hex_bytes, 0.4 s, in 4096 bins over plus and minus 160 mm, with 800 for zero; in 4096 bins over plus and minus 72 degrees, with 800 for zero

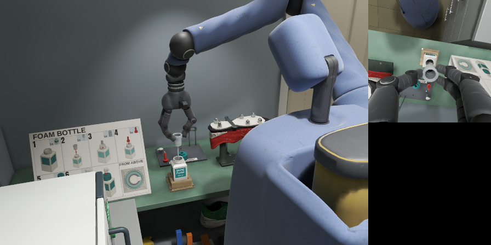R -49 550 1122, -2 100 -1, -94 -2 -33, 27, tips 0 -26 176, 15 23 178, -15 24 178. Base. Camera 780, -2 41 91, 100 5 0

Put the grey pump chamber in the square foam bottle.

7F87F9ACA800800800EB3800800800800800800800800800800800800
